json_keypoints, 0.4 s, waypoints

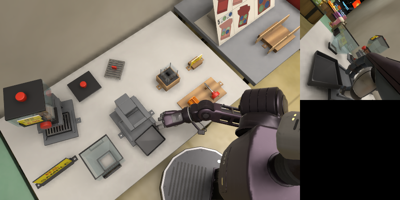R 321 -170 836, 46 5 -89, 78 45 43, 26, tips 12 20 104, 20 59 105, 5 58 105, -8 34 55, -18 32 49. Base. Camera 304 96 1791, 9 -36 -93, -97 -23 -1
{"arm": {"points": [265.3, -177.0, 942.8, 302.6, -180.8, 826.5, 338.4, -160.1, 846.4], "thumb": [12.5, 20.0, 104.3], "index": [19.5, 58.8, 105.3], "middle": [5.0, 58.1, 104.7], "ring": [-8.4, 34.0, 55.2], "little": [-18.0, 32.3, 49.5]}, "base": [0.0, 0.0, 0.000]}

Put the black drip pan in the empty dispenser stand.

{"arm": {"points": [263.7, -170.4, 945.1, 301.3, -174.5, 829.0, 337.0, -153.9, 848.8], "thumb": [12.5, 20.6, 104.5], "ring": [-8.4, 33.9, 55.2], "little": [-17.8, 32.4, 49.1]}, "base": [-9.3, 88.1, -0.099]}
